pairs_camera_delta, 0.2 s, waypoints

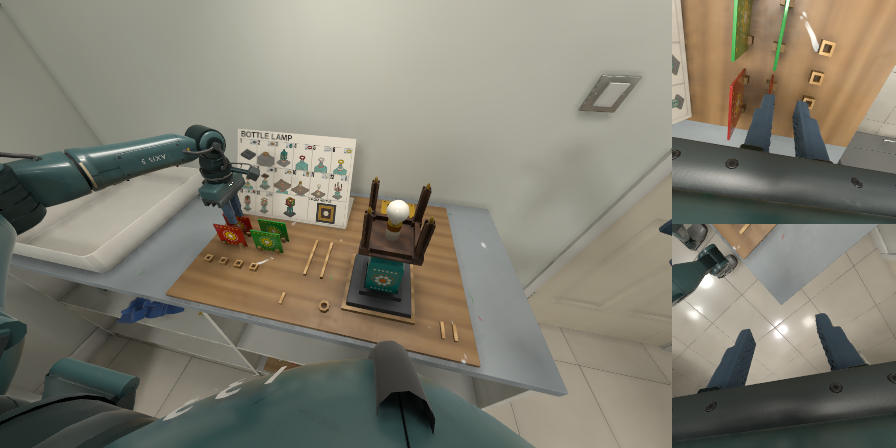R 425 23 273, -1 73 68, 64 -52 56, 63. L -279 -22 621, 0 74 68, -22 66 -72, 20. Base. Head 12 43. Camera 567, 0 -73 -68

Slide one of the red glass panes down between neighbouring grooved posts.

R: position x=+0 y=+0 z=+0 | L: position x=-38 y=+4 z=+29 rotation rx=+0.4 ry=-0.2 rz=-0.1 | base forward=+0 left=+0 turn_left=+0.0
